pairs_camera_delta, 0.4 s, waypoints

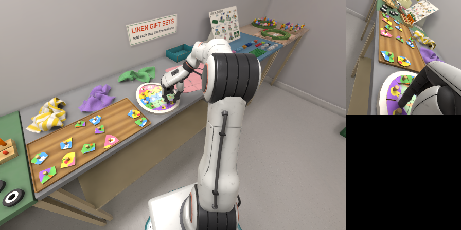R -10 -83 811, -6 68 73, -98 9 -16, 6, tips 21 47 176, 22 85 178, 9 63 91, -15 60 81, -31 58 74. Base. Camera 583, 0 -68 -74

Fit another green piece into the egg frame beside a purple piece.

position x=-7 y=-12 z=-23 rotation rx=+0.0 ry=-0.2 rz=-0.1 grip=+1 thumb thumb_x=+0 thumb_y=+0 thumb_z=+0 index index_x=+0 index_y=+2 index_z=+0 middle middle_x=-1 middle_y=-1 middle_z=+10 ring ring_x=+0 ring_y=-2 ring_z=+9 little little_x=+1 little_y=-2 little_z=+8 | base forward=+0 left=+0 turn_left=+0.0
